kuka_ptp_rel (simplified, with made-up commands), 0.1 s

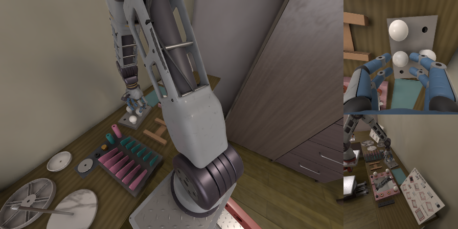R joints 11 32 111 0 37 -33, 815 -98 89, 0 0 -100, 93 38 0, 40, tips 19 -28 147, 18 28 147, -18 27 146, -18 -27 147. Torso joints 318. Base. Camera 296 132 571, 49 -50 -72, -71 -70 0

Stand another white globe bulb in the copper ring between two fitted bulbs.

PTP_REL {A1 -0.01, A2 0.39, A3 0.05, A4 0.00, A5 -0.42, A6 0.00}
GRIP(39.1)
